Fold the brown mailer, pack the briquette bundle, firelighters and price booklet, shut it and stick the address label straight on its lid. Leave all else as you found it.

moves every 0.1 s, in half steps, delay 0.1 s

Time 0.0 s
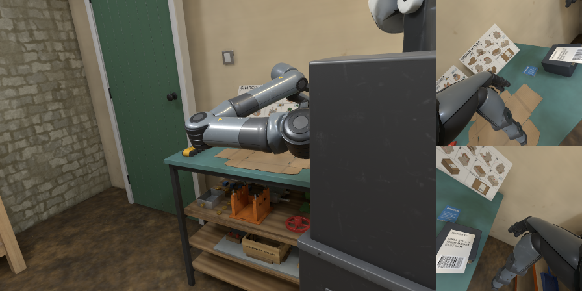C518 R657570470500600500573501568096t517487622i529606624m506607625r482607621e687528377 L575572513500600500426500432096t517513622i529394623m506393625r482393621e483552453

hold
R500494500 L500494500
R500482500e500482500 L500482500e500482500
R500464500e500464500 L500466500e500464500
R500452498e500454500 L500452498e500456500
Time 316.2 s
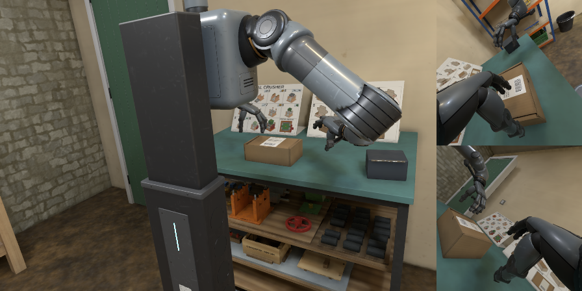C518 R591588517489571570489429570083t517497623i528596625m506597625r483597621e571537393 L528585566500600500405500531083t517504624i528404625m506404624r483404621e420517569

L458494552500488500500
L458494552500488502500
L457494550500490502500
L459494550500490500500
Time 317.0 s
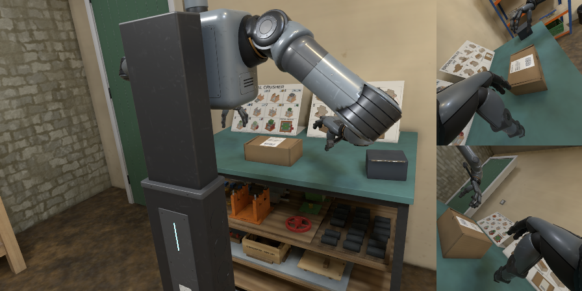C518 R591588517489571570489429570083t517497623i528596625m506597625r483597621e571537393 L510583589500600500401500514083t517503624i528404625m506404624r483404621e407506565

L492498510
hold
hold
hold
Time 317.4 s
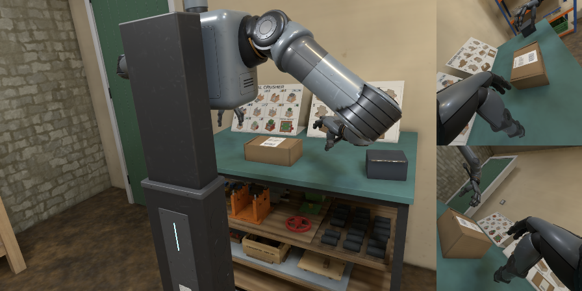C518 R591588517489571570489429570083t517497623i528596625m506597625r483597621e571537393 L506582593500600500401500511083t517504624i528404625m506404624r483404621e406505565

hold
R498498498
R497496497 L500500498
hold
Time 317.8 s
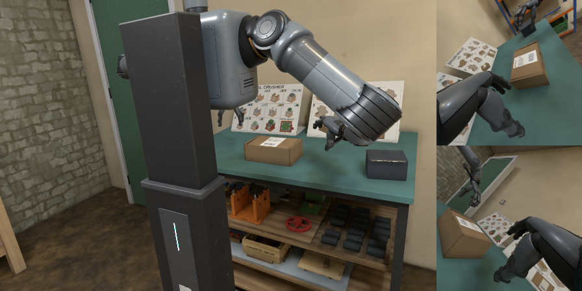C518 R591588517489571570489429570083t517497623i528596625m506597625r483597621e571537393 L507582592500600500401500511083t517504624i528404625m506404624r483404621e406505565

R498498498
hold
R500500500
hold
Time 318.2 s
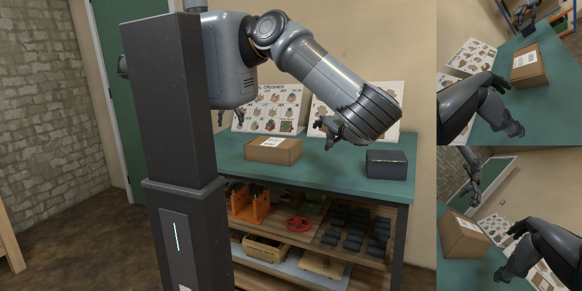C518 R591587517489571570489429570083t517497623i528596625m506597625r483597621e571536392 L507582592500600500401500511083t517504624i528404625m506404624r483404621e406505565

hold
hold
hold
hold
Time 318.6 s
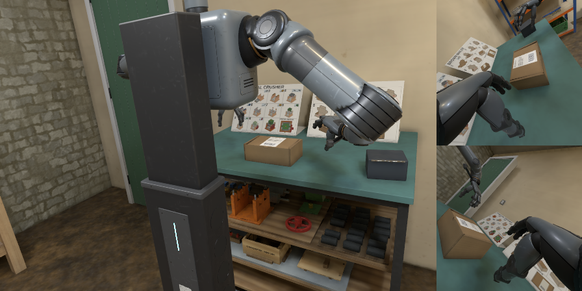C518 R591587517489571570489429570083t517497623i528596625m506597625r483597621e571536392 L507582592500600500401500511083t517504624i528404625m506404624r483404621e406505565

hold
hold
hold
hold
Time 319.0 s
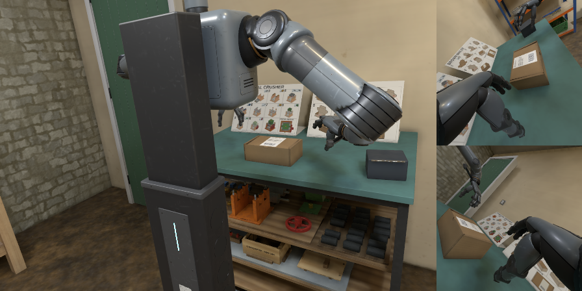C518 R591587517489571570489429570083t517497623i528596625m506597625r483597621e571536392 L507582592500600500401500511083t517504624i528404625m506404624r483404621e406505565

done
